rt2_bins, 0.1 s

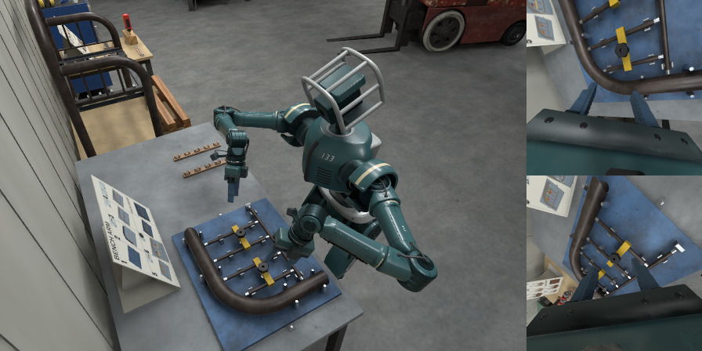R 432 -63 196, 29 31 -91, -57 -70 -42, 60. L 432 257 196, 37 -20 -91, -79 45 -42, 60. Base. Camera 766 785 1100, -35 -66 -67, -87 49 -1

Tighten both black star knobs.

1 128 128 128 128 128 128 116 128 128 128 128 128 128 115 128 128 128
